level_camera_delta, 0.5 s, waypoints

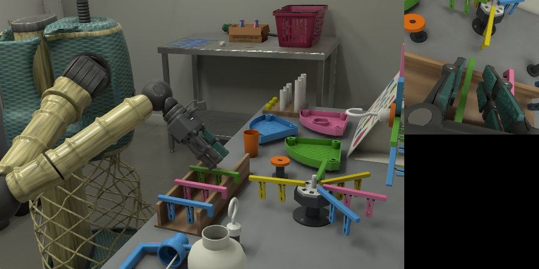R 13 502 1126, 66 69 -30, -41 0 -91, 30. Camera 615, -2 36 93, 100 5 0

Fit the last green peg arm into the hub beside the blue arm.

R509549498
